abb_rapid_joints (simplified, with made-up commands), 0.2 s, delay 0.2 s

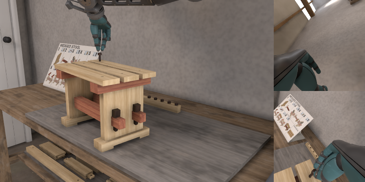R joints -25 19 -63 119 -52 -84 83, 176 -24 310, 3 1 -100, 95 -30 3, 4, tips 15 36 124, 24 55 126, 6 55 126, -10 40 66. L joints 120 14 -95 110 -33 -27 84, 391 -264 987, 69 -72 0, 64 61 -47, 22, tips 16 -21 124, 15 -72 125, 7 -43 74, -10 -40 66. Torso joints 726. Base. Camera -875 -135 422, 96 -4 -27, -4 -100 0
T_ROB_R: MoveAbsJ [-25.4,19.1,-63.2,118.8,-52.4,-84.0,83.3], v10, fine, tool0;
T_ROB_R: g_MoveTo 3.6;
T_ROB_R: Set_thumb [15.0,36.4,124.3];
T_ROB_R: Set_index [24.0,54.7,125.8];
T_ROB_R: Set_middle [6.0,55.5,125.6];
T_ROB_R: Set_ring [-9.8,39.9,65.7];
T_ROB_L: MoveAbsJ [120.1,14.0,-94.9,110.0,-33.3,-27.0,83.7], v10, fine, tool0;
T_ROB_L: g_MoveTo 21.8;
T_ROB_L: Set_thumb [15.6,-21.0,124.4];
T_ROB_L: Set_index [14.9,-72.4,125.5];
T_ROB_L: Set_middle [6.6,-43.3,74.2];
T_ROB_L: Set_ring [-9.8,-40.4,66.1];
Set_torso [726.3];
Set_base [0.0,0.0,0.0];

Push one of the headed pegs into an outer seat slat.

T_ROB_R: MoveAbsJ [-25.3,19.0,-63.1,118.4,-52.3,-83.8,83.4], v10, fine, tool0;
T_ROB_R: g_MoveTo 0.0;
T_ROB_R: Set_thumb [15.1,42.8,124.3];
T_ROB_R: Set_index [23.9,50.4,125.7];
T_ROB_R: Set_middle [6.0,50.5,125.6];
T_ROB_R: Set_ring [-9.8,40.0,65.4];
